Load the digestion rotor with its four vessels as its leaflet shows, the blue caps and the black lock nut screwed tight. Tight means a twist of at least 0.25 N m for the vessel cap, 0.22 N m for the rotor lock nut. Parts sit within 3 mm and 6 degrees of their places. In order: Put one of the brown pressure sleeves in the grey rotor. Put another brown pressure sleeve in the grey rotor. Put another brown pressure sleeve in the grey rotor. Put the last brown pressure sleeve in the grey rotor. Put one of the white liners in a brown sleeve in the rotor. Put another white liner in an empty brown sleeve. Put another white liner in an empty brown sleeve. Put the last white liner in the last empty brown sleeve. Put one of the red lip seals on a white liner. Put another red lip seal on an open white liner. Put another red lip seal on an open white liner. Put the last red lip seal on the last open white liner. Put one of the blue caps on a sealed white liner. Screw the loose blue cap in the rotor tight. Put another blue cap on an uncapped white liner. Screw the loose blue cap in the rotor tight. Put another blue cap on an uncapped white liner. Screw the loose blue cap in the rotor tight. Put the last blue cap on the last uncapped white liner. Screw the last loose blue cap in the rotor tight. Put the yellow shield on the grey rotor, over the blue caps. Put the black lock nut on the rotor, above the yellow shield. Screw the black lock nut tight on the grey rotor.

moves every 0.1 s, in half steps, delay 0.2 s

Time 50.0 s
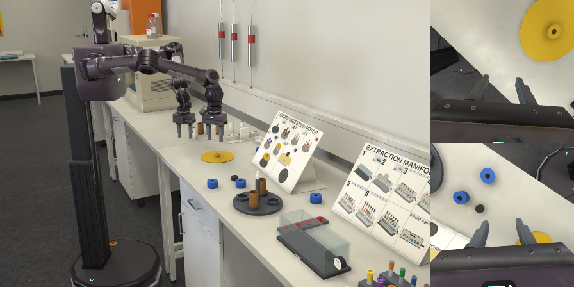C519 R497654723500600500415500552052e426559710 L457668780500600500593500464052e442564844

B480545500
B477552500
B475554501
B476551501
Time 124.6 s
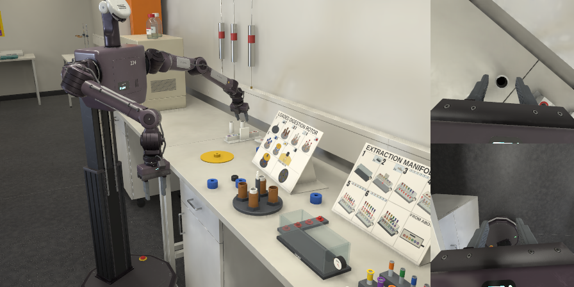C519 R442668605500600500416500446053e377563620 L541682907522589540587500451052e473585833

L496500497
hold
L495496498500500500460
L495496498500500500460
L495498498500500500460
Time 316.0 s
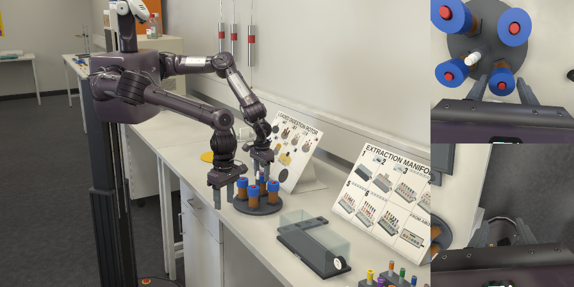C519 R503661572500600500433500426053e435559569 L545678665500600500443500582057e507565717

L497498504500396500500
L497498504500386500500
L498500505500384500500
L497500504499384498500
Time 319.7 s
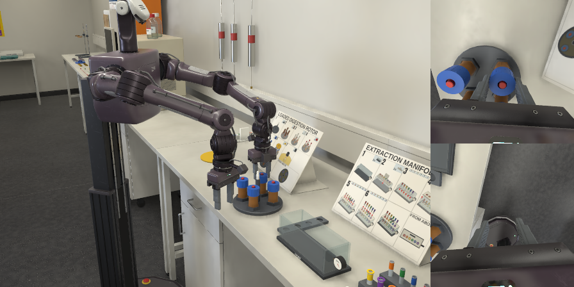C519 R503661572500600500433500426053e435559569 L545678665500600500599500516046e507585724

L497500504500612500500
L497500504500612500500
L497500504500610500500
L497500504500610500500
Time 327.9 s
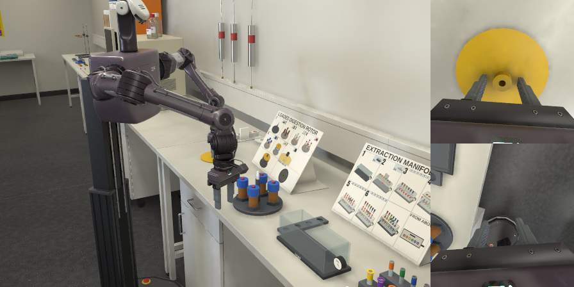C519 R504661572500600500433500426053e436559569 L499698793500600500442500418046e456569811

hold
L499496498
L501480488
L505464475
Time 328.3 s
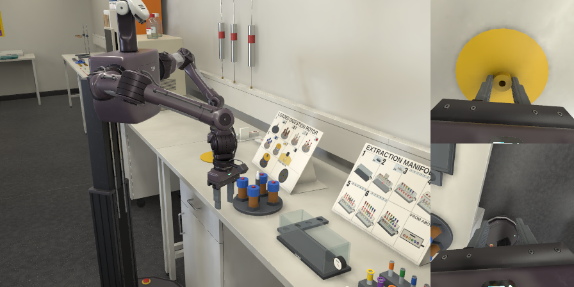C519 R503661572500600500433500426053e436559569 L499698793500600500442500418035e455569811

L511456452
L519456426
L524460410
L526464402
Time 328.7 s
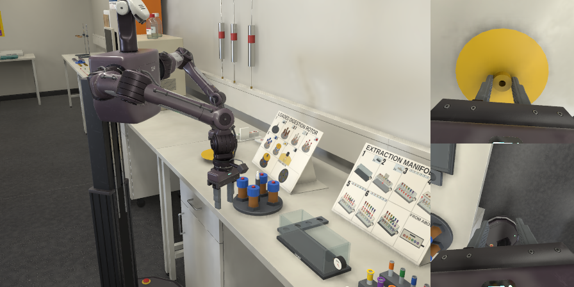C519 R503661572500600500433500426053e436559569 L501690783500600500442500418035e455569811

L527466399
L527466399
L526466400
L526466402
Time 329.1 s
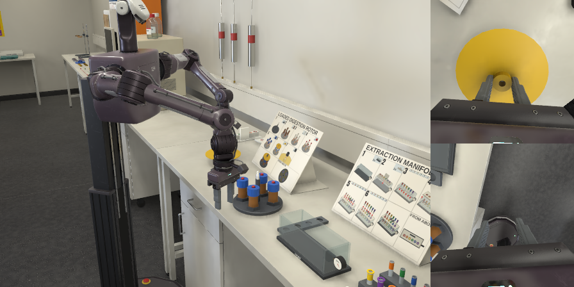C519 R504661572500600500433500426053e436559569 L508683761500600500442500418035e467571807

L526466402
L528466401e579500444
L528464401
L529464402
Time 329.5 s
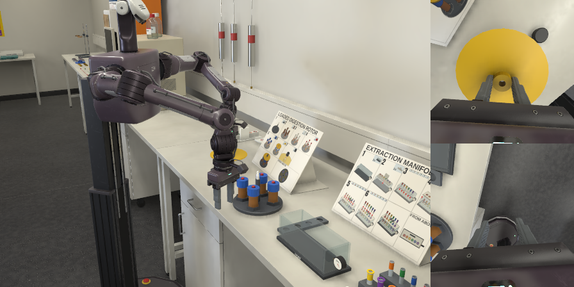C519 R503661572500600500433500426053e436559569 L514676739500600500442500418035e482572797

L528464401
L526464402
L526464402
L526464402499500498500e553488410
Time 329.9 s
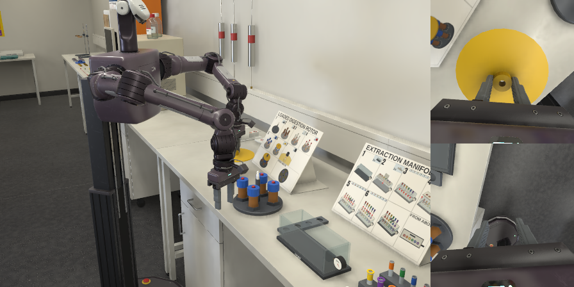C519 R504661572500600500433500426053e436559569 L521669717499600500442500418035e497572781

L526466402e550480403
L526468400e541460399
L524470401e533454392
L526470400e523462390
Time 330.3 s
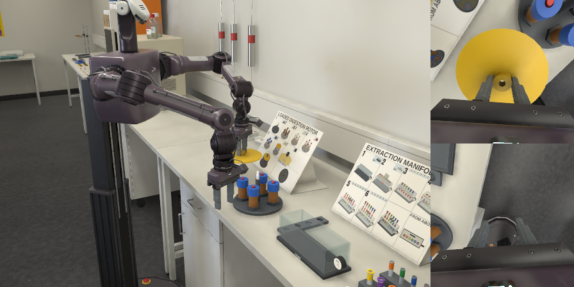C519 R504661572500600500433500426053e435559569 L528662695500600500442500418035e507567761

L524472401e514476390
L524474401e506490392
L524478401e498496389
L522486402
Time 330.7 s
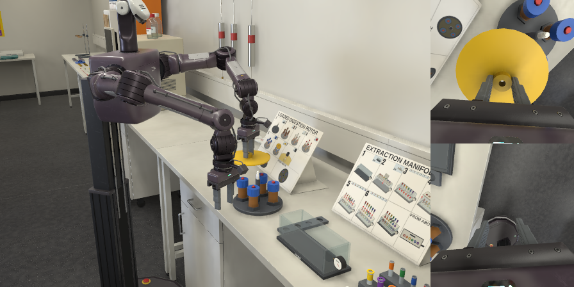C519 R503661572500600500433500426053e435559569 L534656673500600500442500418035e510561739

L520496411
L516508425
L511520454
L504524482
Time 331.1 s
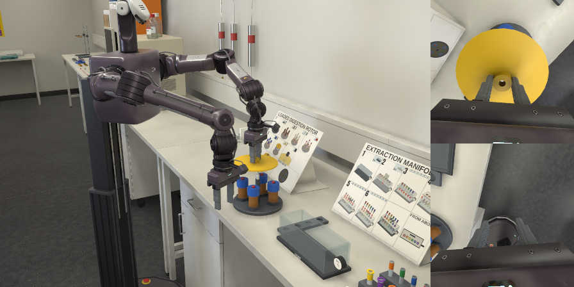C519 R503661571500600500433500426053e435559569 L538656652500600500442500418035e507562716

L500516500
hold
hold
hold
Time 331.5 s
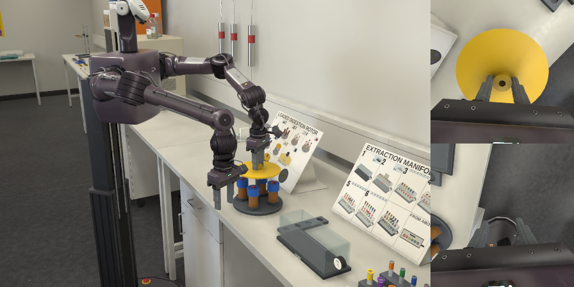C519 R503661572500600500433500426053e435559569 L539659649500600500442500418035e506565713

hold
hold
L496498506
hold
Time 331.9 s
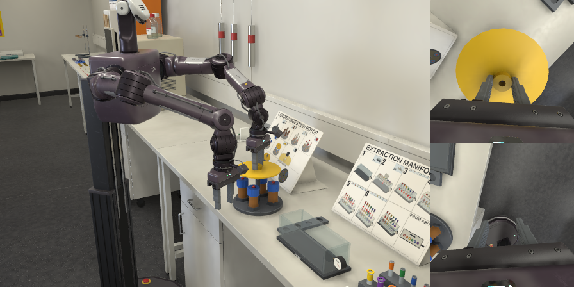C519 R503661571500600500433500426053e435559569 L539659649500600500442500418035e506565712

hold
hold
hold
hold
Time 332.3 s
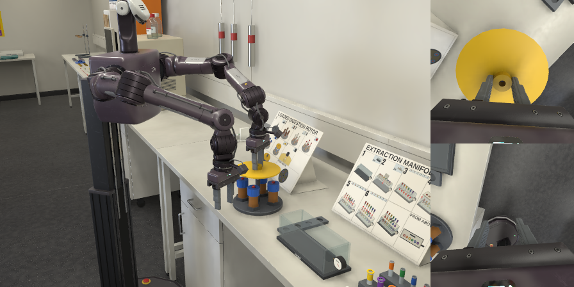C519 R503661572500600500433500426053e435559569 L539659650500600500442500418035e506565713

L498498505
L498500505
L496502506
L496504504
L497506504
L497506504
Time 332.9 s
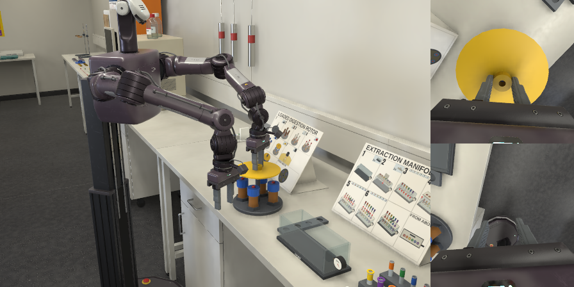C519 R503661572500600500433500426053e435559569 L539660650500600500442500418035e506566713

L497506504
L497508504
L497508504
L497508504
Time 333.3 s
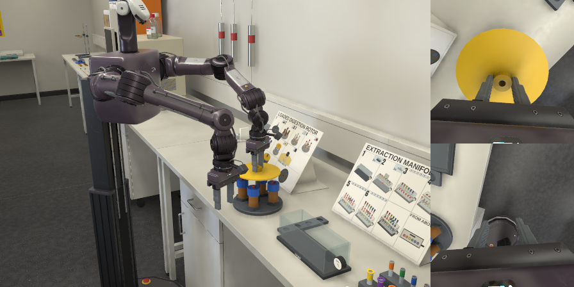C519 R503661572500600500433500426053e435559569 L539663650500600500442500418035e506567712

L497508504
L498508505
L498506505
L497506504
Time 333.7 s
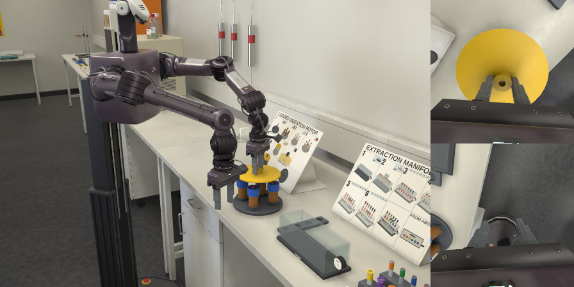C519 R503661572500600500433500426053e435559569 L539665650500600500442500418035e506568712

L497508504
L496508504
L496508506
L498508505
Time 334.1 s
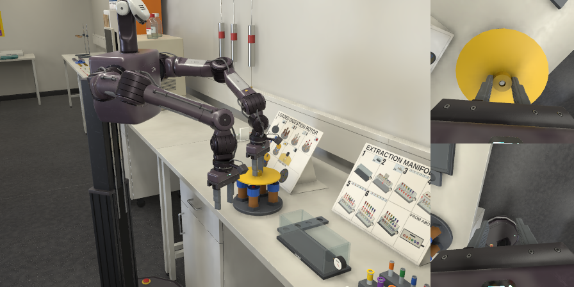C519 R503661572500600500433500426053e435559569 L539667650500600500442500418035e506570711

L497508504
L497508504500500500515
hold
hold
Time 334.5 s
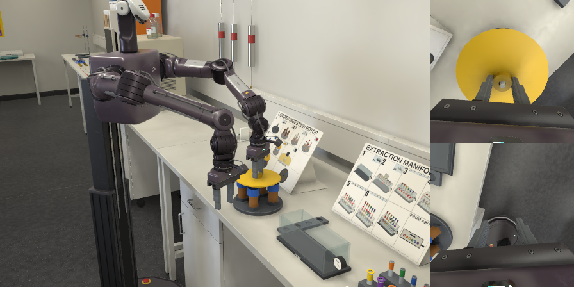C519 R503661572500600500433500426053e435559569 L539670650500600500442500418035e505571711

hold
hold
hold
hold
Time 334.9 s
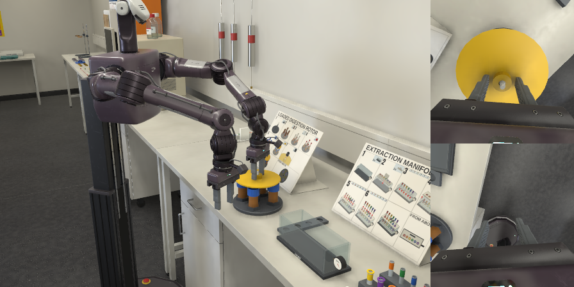C519 R503661572500600500433500426053e435559569 L539670650500600500442500418050e505571711

hold
L496480504500498500507
L493460508500496500500
L480456530500482500500
L464464558500464500500
Re509502504 L455480579500456500500e519476587
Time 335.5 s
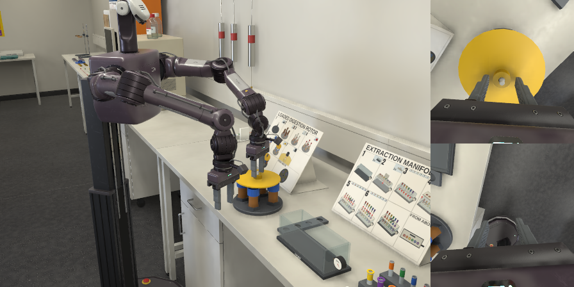C519 R503661571500600500433500426053e435559569 L538664651500600500445500417057e507567716

L450498592500452500500e513482588
L453512598501450502500
L459524597499450503500
L468534597500450500500
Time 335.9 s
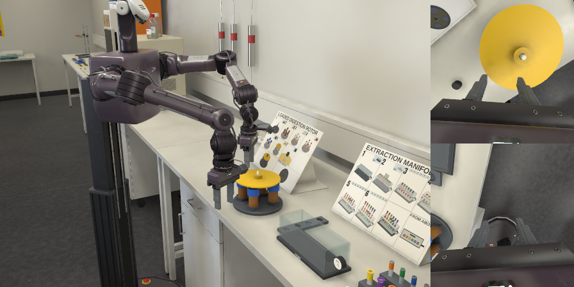C519 R503661572500600500433500426053e435559569 L529661668501600500476500403057e510564737

L477540597500452500500
L481544595501452502500
L482550594501450502500
L483556591500450500500
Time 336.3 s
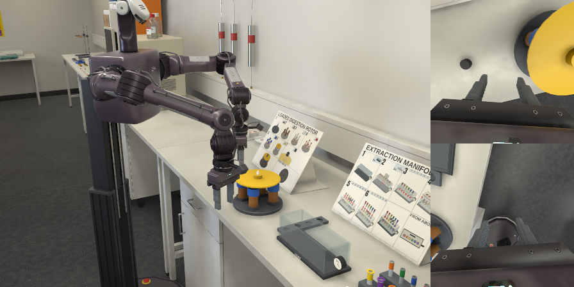C519 R503661572500600500433500426053e435559569 L523671691500600500518500402057e508570757

L483560587500452500500
L485560573500458500500
L488556555500464500500
L492548533500478500500
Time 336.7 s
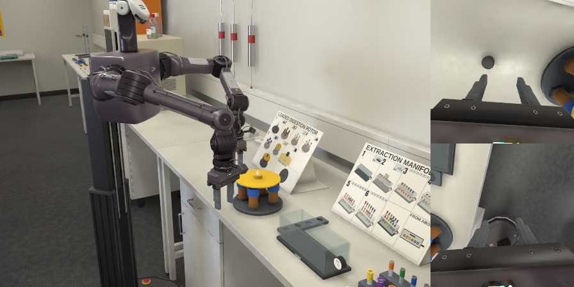C519 R503661572500600500433500426053e435559569 L520682708500600500549500413057e502577772

L496536515
L498518505
hold
hold
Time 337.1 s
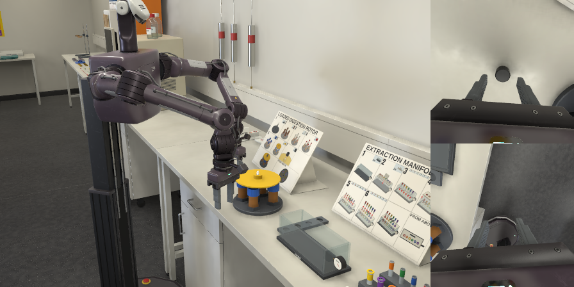C519 R503661572500600500433500426053e436559569 L519692715500600500560500420057e500580774

hold
L496498502
hold
L497508499
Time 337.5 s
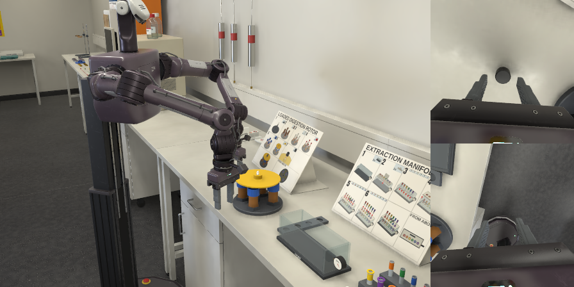C519 R503661572500600500433500426053e436559569 L519692715500600500560500420057e500580774

L499522498
L497530499
L497528499
L498520501499500498460
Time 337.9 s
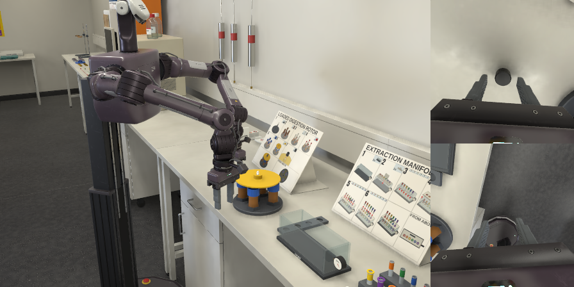C519 R503661572500600500433500426053e436559569 L519696714500600500560500420057e501582772

L498508501499500498460
L498500501500500500460
L498498501500500500460
L498498501500500500463
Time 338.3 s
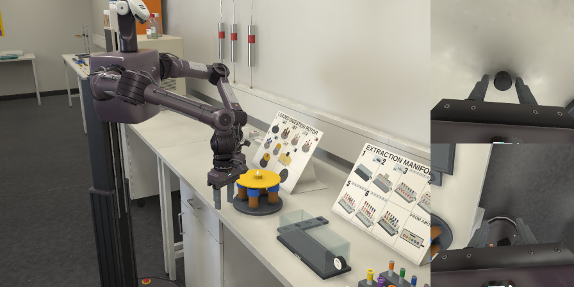C519 R503661572500600500433500426053e436559569 L518699714500600500560500420037e501584771

hold
L499488498500496500500
L499468498500488500500
L504446489500476500500
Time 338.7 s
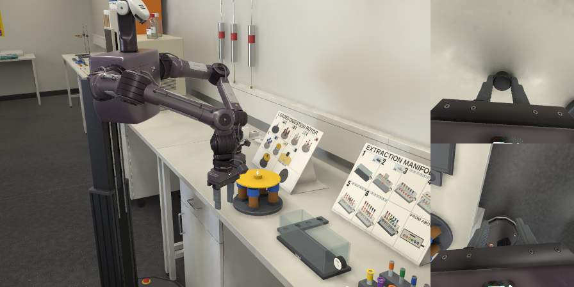C519 R503661572500600500433500426053e436559569 L519698714500600500561500421033e501584771

L510430475500466500500
L520424454500458500500
L528428436500452500500e527480451
L535436427503450501500
